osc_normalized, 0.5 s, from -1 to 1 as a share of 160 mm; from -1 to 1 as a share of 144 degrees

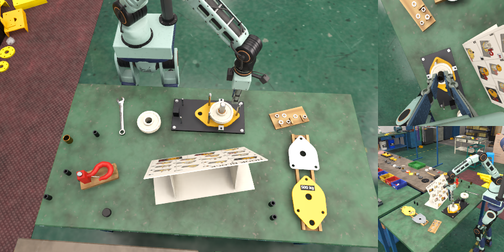R 341 451 200, -1 0 -100, 100 -6 -1, 19. Base. Camera 919 313 1096, -44 -4 -90, -6 100 -2

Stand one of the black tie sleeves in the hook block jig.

[-0.063, 0.147, -0.163, 0.002, -0.002, 0.020, 0.78, 0.000, 0.000, 0.000]
